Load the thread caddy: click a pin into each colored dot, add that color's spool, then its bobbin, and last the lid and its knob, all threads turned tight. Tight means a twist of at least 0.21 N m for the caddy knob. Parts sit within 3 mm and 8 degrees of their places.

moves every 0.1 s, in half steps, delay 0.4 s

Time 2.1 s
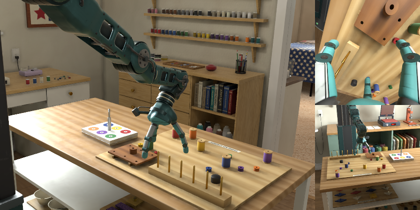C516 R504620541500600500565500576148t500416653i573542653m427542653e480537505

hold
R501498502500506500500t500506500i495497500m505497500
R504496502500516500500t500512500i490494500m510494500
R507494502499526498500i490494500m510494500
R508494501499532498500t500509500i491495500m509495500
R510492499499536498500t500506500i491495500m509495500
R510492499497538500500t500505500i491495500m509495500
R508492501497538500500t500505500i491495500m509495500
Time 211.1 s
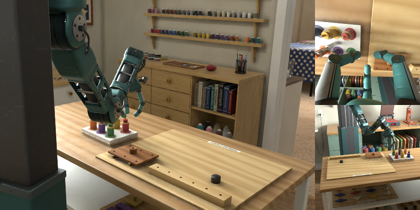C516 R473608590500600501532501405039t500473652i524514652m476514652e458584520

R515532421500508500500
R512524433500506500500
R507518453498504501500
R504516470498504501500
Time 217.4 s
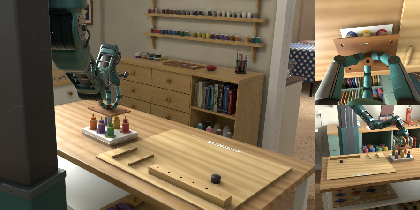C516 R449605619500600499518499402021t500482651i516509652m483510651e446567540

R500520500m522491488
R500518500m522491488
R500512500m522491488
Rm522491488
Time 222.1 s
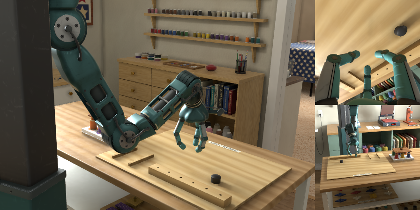C516 R534618535500600500453500412044t500470653i526515652m474515652e474591491

R529526456499510498500
R517524475499506498500
R508516488
hold
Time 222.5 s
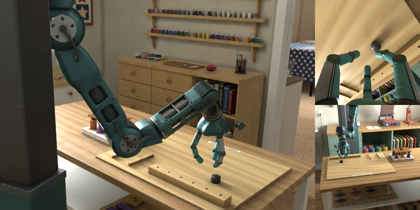C516 R545623519499600500441500419044t500470653i526515652m474515652e478591485

hold
hold
R500512500
R499524498
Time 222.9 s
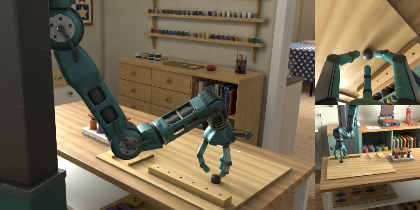C516 R548627515500600500439500421044t500470653i526515652m474515652e478591484

R499528498
R499526498
R500520500
R500514500t500503500i498499500m502499500
R500506500t500505500i496498500m504498500
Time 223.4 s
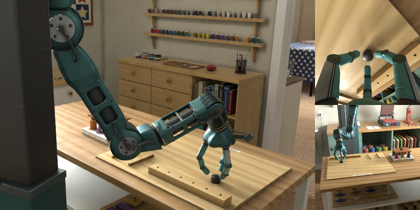C516 R548630515500600500439500421044t500470653i526515652m474515652e476592483

R500502500500498500500t500505500
Rt500505500i496498500m504498500
R500500500500500500500t500505500i496498500m504498500
Rt500505500i496498500m504498500
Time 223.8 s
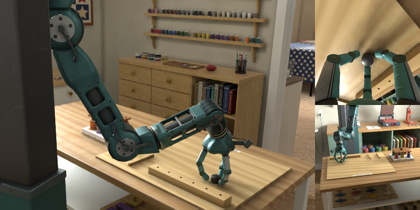C516 R548634515500600500439500421042t500471653i525515652m474515652e476592483

Rt500505500i496498500m504498500
R500496500t500501500i496497500m501500500
R500492500t500504498i496497498m505497498
R500482500t500508496i490494495m511494495
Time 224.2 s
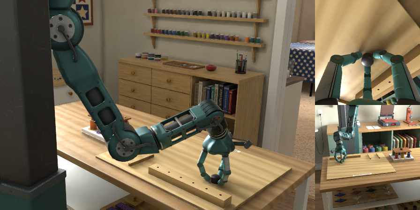C516 R548634515500600500439500421031t500477653i521512652m479512652e476592483

R500474500t500512494i486492492m515491492
R500470500t500509496i489494494m512493494
R500470500
R500480500i490494495
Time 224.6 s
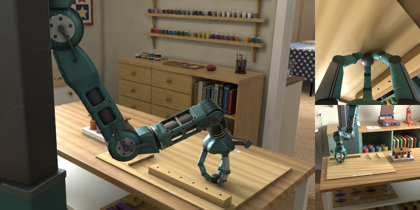C516 R548632515500600500439500421027t500479652i519511653m480511653e476592483

hold
hold
R489492516500492500500
R477484532500482500500
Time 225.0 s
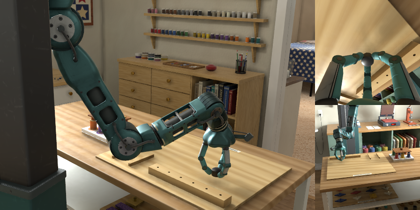C516 R548627515500600500439500421026t500480652i518511652m481511652e477591483

R464484551500474500500
R454488564500468500500
R450490569500464500500
R450490569501462502500
